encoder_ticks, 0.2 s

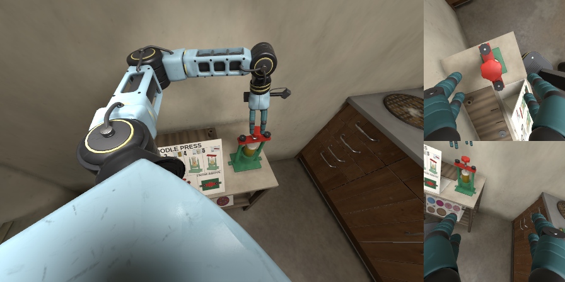R joints 0 59 29 110 -74 85 -153, 456 -335 453, 45 68 -57, 89 -33 30, 112, tips 19 -66 131, 19 66 131, -19 66 131, -19 -66 131. L joints 87 61 -82 108 -90 84 -95, 487 228 355, 13 -14 -98, -79 -61 -2, 100, tips 18 58 131, 19 -58 131, -19 -58 131, -19 58 131. Torso joints 861. Base. Head 49 54. Camera 102 54 751, 38 44 -81, 75 -66 0
2044,2719,2377,3299,1208,3013,303,112,19,-66,131,19,66,131,-19,66,131,-19,-66,131,3038,2741,1110,3277,1025,3002,964,100,18,58,131,19,-58,131,-19,-58,131,-19,58,131,861,0,0,2048,2602,2667

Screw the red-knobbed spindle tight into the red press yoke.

2045,2720,2375,3298,1208,3012,303,112,19,-66,131,19,66,131,-19,66,131,-19,-66,131,3030,2878,1159,3386,1070,2913,967,101,18,59,131,19,-59,131,-19,-59,131,-19,58,131,861,0,0,2048,2600,2666
